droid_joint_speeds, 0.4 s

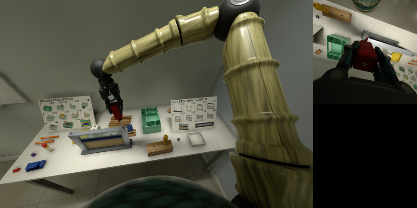R joints 126 11 67 108 121 68 -98, 583 154 415, 0 0 -100, -2 100 0, 42. Torso joints 719. Base. Camera 133 -12 825, 74 -10 -66, -14 -99 0

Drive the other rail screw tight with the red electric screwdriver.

[0.02, 0.02, 0.04, 0.00, 0.01, 0.02, -0.03, 0.71, 0.001, 0.000, 0.000, 0.000]
